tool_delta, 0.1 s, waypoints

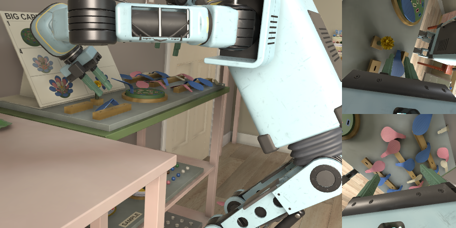R -13 115 1501, -14 99 10, -62 -16 76, 110. L -189 207 1073, 64 75 20, 76 -57 -30, 28. Base. Camera 1085, 1 25 97, 100 -5 0

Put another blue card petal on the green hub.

R500500499 L500500520501500500499 B500500500
